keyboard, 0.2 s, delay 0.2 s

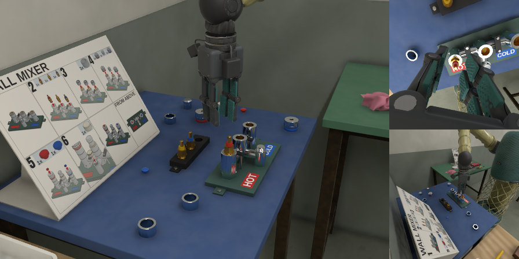R 50 376 829, 0 100 0, 87 0 50, 31. Camera 1390, -1 45 89, 100 1 0

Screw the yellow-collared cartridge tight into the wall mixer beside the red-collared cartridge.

> a21 f18 w16 q8
